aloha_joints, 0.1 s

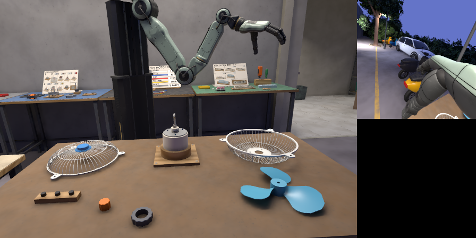R joints -31 26 125 -4 -89 29, 611 342 421, 29 45 -85, 93 7 36, 115, tips 19 -13 148, 27 125 149, 5 126 150, -16 126 145. Torso joints 766. Base. Camera 1107 -723 390, -71 64 -29, 68 73 -4
[-0.544, 0.461, 2.176, -0.070, -1.547, 0.505, 1.00, 0.019, -0.013, 0.148, 0.027, 0.125, 0.149, 0.005, 0.126, 0.150, -0.016, 0.126, 0.145, 0.766, 0.000, 0.000, 0.000]

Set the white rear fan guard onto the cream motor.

[-0.551, 0.457, 2.197, -0.076, -1.560, 0.505, 1.00, 0.019, -0.013, 0.148, 0.027, 0.125, 0.149, 0.005, 0.126, 0.150, -0.016, 0.126, 0.145, 0.766, 0.031, 0.000, 0.001]
